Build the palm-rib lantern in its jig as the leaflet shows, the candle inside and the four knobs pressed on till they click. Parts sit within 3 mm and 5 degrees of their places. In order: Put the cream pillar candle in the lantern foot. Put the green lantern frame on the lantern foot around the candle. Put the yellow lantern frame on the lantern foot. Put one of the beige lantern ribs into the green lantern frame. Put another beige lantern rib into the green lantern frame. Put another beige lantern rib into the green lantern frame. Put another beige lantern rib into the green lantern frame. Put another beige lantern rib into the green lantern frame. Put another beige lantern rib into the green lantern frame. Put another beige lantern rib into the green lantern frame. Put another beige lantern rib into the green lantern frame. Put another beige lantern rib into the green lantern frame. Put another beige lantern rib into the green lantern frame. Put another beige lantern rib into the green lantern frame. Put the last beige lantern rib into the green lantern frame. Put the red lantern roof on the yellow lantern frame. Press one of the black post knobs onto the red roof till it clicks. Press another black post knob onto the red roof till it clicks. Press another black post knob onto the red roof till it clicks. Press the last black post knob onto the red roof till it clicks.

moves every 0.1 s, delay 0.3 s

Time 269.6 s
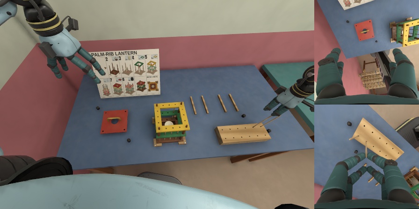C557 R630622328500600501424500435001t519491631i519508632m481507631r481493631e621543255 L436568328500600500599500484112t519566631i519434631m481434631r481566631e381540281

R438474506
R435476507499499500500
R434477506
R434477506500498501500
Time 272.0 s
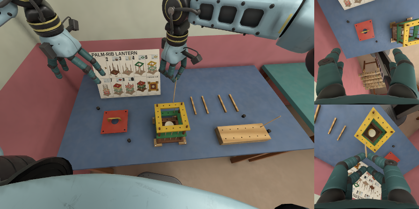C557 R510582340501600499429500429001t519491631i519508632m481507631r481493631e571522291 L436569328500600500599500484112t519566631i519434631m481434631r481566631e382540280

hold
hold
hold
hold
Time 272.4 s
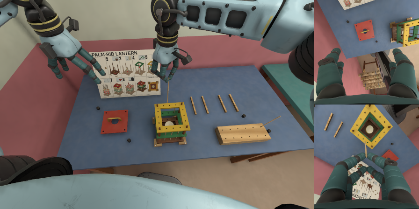C557 R505583340500600500430500429001t519491631i519508632m481507631r481493631e565523292 L436569328500600500599500484112t519566631i519434631m481434631r481566631e382540281

hold
R503500499
hold
hold
hold
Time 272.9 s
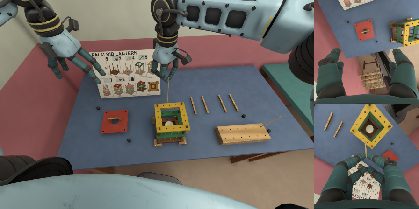C557 R505583340500600500430500429001t519491631i519508632m481507631r481493631e565523292 L436569328500600500599500484112t519566631i519434631m481434631r481566631e382540281

R501499498
hold
hold
hold
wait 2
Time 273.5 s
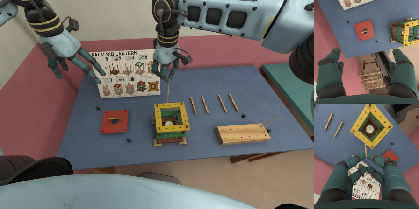C557 R505583340500600500430500429001t519491631i519508632m481507631r481493631e565523292 L436569328500600500599500484112t519566631i519434631m481434631r481566631e382540281

R501504499499500501500
R500508499499500502500
R500510499498500503500
R500510500498500504500
hold
R501504499
R501501498
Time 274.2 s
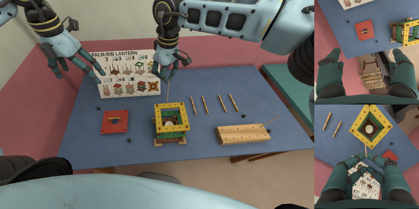C557 R505585341498600499430498429001t519491631i519508632m481507631r481493631e566524293 L436569328500600500599500484112t519566631i519434631m481434631r481566631e382540281

hold
hold
hold
hold
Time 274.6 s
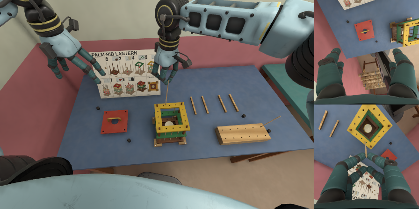C557 R505587341496600497430495429001t519491631i519508632m481507631r481493631e566526293 L436569328500600500599500484112t519566631i519434631m481434631r481566631e382540280

hold
R498500499
R495501499
R493501499
R494502498
R496505499
R499511498
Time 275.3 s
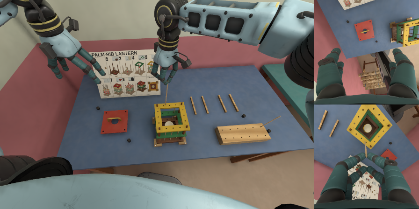C557 R504587341496600497430495429001t519491631i519508632m481507631r481493631e566526293 L436569328500600500599500484112t519566631i519434631m481434631r481566631e382540281

R500523499
R501536498
R501543498e497517505
R501543499
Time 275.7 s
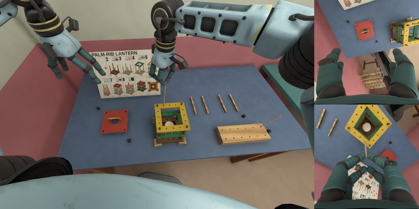C557 R503588341496600497430495429001t519491631i519508632m481507631r481493631e564527294 L436569328500600500599500484112t519566631i519434631m481434631r481566631e382540281

R501534498
R501525498
R502518498
R501513499
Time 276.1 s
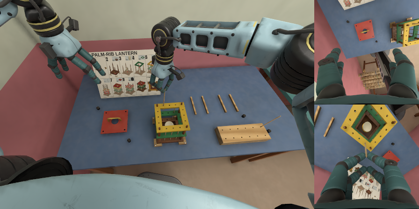C557 R502601341496600497430495429001t519491631i519508632m481507631r481493631e564531295 L436569328500600500599500484112t519566631i519434631m481434631r481566631e382540281

R501509499
R501506499
hold
hold
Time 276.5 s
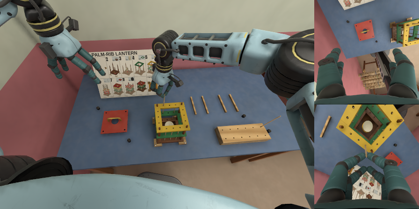C557 R503608341496600497430495429001t519491631i519508632m481507631r481493631e563535296 L436569328500600500599500484112t519566631i519434631m481434631r481566631e382540281

hold
R501499498
hold
hold
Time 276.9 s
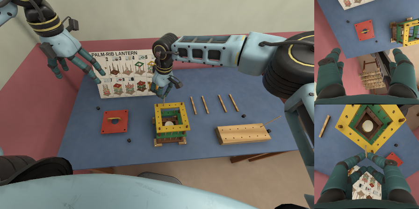C557 R503610341496600497430495429001t519491631i519508632m481507631r481493631e563536296 L436569328500600500599500484112t519566631i519434631m481434631r481566631e382540281

R501510498
R501522498
R501537498
R501543499
R501538499
R501528498t500502499i500496498
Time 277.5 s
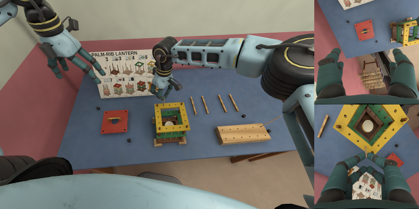C557 R503614341496600497430495429001t519491631i519508632m481507631r481493631e563537296 L436569328500600500599500484112t519566631i519434631m481434631r481566631e382540281

R501516498t500501500i500499500m500499500r500501500
Rt500499500i500501500m500501500r500499500
Rt500497500i500503500m500504500r500496500
Rt500494500i500505500m500506500r500494500
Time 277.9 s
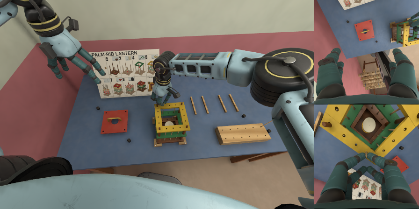C557 R503626341496600497430495429001t519491631i519508632m481507631r481493631e561544297 L436569328500600500599500484112t519566631i519434631m481434631r481566631e382540280

Rt500493500i500508499r500494500
hold
Rt500495500i500504499
Ri500500499m500501500
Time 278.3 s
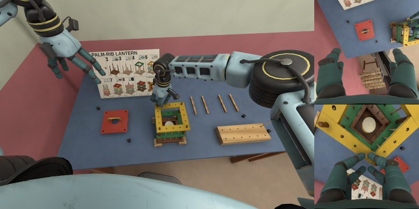C557 R503627341496600497430495429006t519488631i519511632m481511631r481489631e561545297 L436569328500600500599500484112t519566631i519434631m481434631r481566631e382540281

Ri500498500r500499500
Rt500498501
hold
Rt500499501
hold
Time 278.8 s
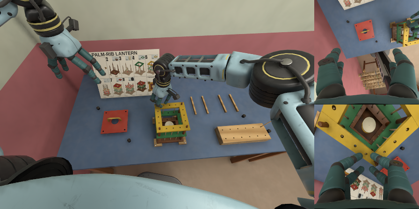C557 R503627341496600497430495429015t519484630i519515631m481514631r481486631e561545297 L436569328500600500599500484112t519566631i519434631m481434631r481566631e382540281

hold
R506494498t500500501
R513488498
R527482496t500501500
R540480495500501500500t500502499
R554484494
R563490493500501499500
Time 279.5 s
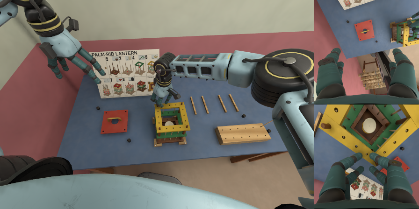C557 R504626341496600497430495429014t519484632i519514631m481514631r481486631e563544297 L436569328500600500599500484112t519566631i519434631m481434631r481566631e382540281

R568495492500501499500
R569498492500501499500
R569500492500502499500e545493478
R570501492e542494476
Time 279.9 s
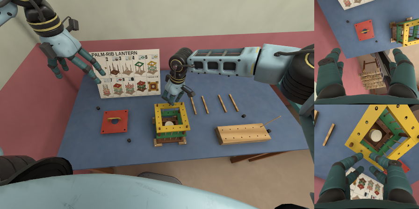C557 R519621339496600498429496429013t519485631i519514631m481514631r481486631e576538294 L436569328500600500599500484112t519566631i519434631m481434631r481566631e382540281

R570502492
R570502492500501499500
R569502492
R569502492500501499500
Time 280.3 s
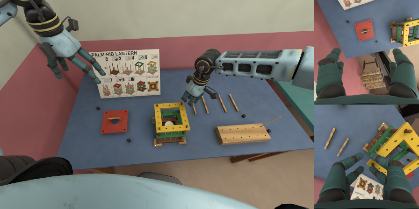C557 R541620338496600499428497431012t519485631i519514631m481514631r481486631e592536287 L436569328500600500599500484112t519566631i519434631m481434631r481566631e382540280

R569502492500501499500
R569501492
R569502492500502498500e525510471
R569502492e522512473
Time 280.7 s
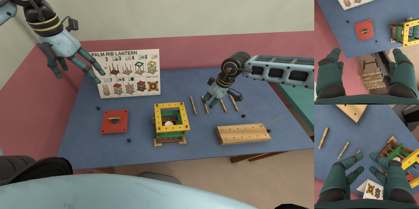C557 R563621336497600499428497431012t519485631i519514631m481514631r481486631e605536277 L436569328500600500599500484112t519566631i519434631m481434631r481566631e382540281

R569502492e518511476
R568502492500501499500
R568501492500501499500
R568501492500502498500
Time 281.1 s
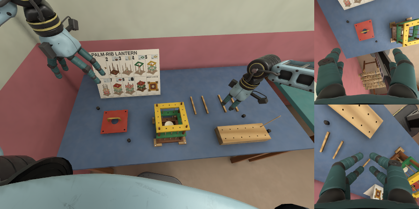C557 R586622334497600499426498432012t519485631i519514631m481514631r481486631e614539268 L436569328500600500599500484112t519566631i519434631m481434631r481566631e381540281

R568501492
R568502492501502498500
R568502492
R566501492
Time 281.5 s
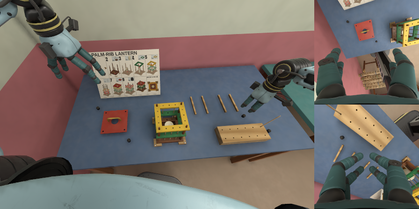C557 R608622332498600499426498433012t519485631i519514631m481514631r481486631e618541260 L436569328500600500599500484112t519566631i519434631m481434631r481566631e381540281

R557501493
R545500495501501498500
R527500497
hold
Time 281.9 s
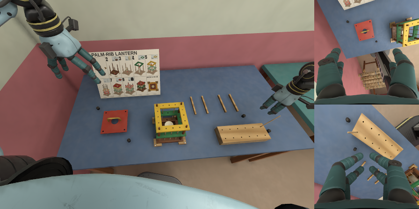C557 R631623330499600500425499434012t519485631i519514631m481514631r481486631e620544258 L436569328500600500599500484112t519566631i519434631m481434631r481566631e381540281

R503499499500500499500
hold
hold
hold
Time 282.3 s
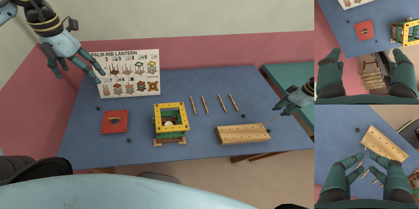C557 R643624329500600500424500435012t519485631i519514631m481514631r481486631e619546259 L436569328500600500599500484112t519566631i519434631m481434631r481566631e381540281

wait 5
R498499499
hold
R498499499
hold
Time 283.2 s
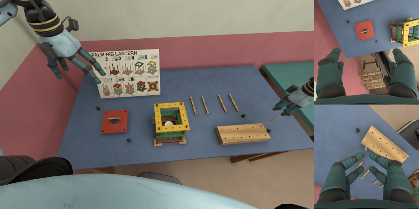C557 R643624329500600500424500435012t519485631i519514631m481514631r481486631e619546259 L436569328500600500599500484112t519566631i519434631m481434631r481566631e381540281

hold
R501509498
R502518497
R502523497
R501522498
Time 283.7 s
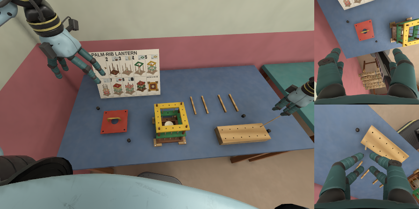C557 R642623329500600500424500435012t519485631i519514631m481514631r481486631e619546259 L436569328500600500599500484112t519566631i519434631m481434631r481566631e381540281

R500516499
R500511499
hold
hold
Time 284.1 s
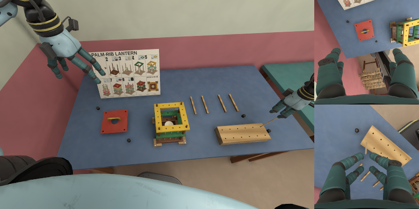C557 R643630328500600500424500435012t519485631i519514631m481514631r481486631e619549260 L436569328500600500599500484112t519566631i519434631m481434631r481566631e381540281

hold
Rt500504500i500495500m500495500r500505500
hold
Rt500504500i500495500r500505500
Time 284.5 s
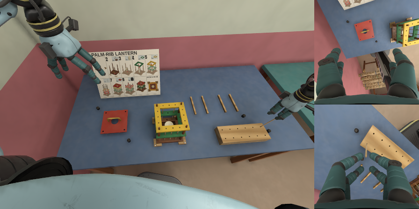C557 R643633328500600500424500435012t519485631i519514631m481514631r481486631e618550261 L436569328500600500599500484112t519566631i519434631m481434631r481566631e381540281

Rt500504500i500494500m500495500r500505500
Rt500504500i500495500m500495500r500505500
Rt500504500i500495500m500495500r500505500
Rt500504500
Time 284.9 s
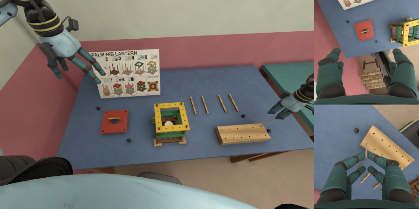C557 R643633328500600500424500435004t519489631i519509631m481510631r481490631e618550261 L436569328500600500599500484112t519566631i519434631m481434631r481566631e381540281

R499499499t500501500i500496499m500497499r500504499
hold
R498499499t500501499i500496498m500495498r500505498
hold
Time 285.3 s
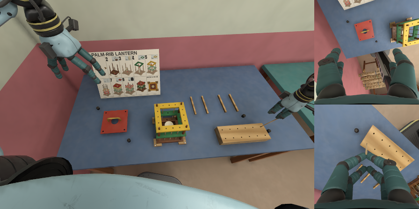C557 R643633328500600500424500435000t519494631i519505632m481507632r481493632e618550261 L436569328500600500599500484112t519566631i519434631m481434631r481566631e381540281

hold
Ri500498499
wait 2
Rt500501500i500499500m500497499r500503499
Rt500497500i500504500m500501499r500499499
Rt500494500i500509500m500506499r500494499
Rt500493500i500510500m500507499r500493499
Rm500506500
Rr500496500
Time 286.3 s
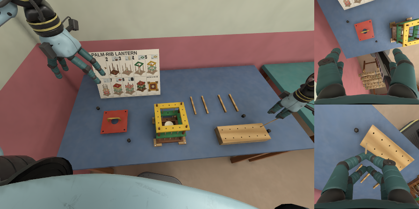C557 R643633329500600500424500435000t519493631i519504631m481507632r481493632e618550261 L436569328500600500599500484112t519566631i519434631m481434631r481566631e381540281

Ri500502500
hold
R500496499e499497504
R500489499e500494502
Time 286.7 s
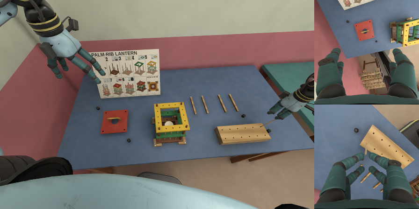C557 R643633329500600500424500435010t519487631i519513631m481513631r481487631e618550261 L436569328500600500599500484112t519566631i519434631m481434631r481566631e381540281

R499480500e502490498
R498472500e502489496
R497474500e501488496
R498482500e500493499
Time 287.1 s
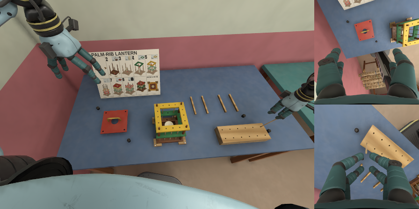C557 R643631329500600500424500435011t519486631i519514631m481514631r481486631e618549261 L436569328500600500599500484112t519566631i519434631m481434631r481566631e381540281

hold
hold
hold
hold
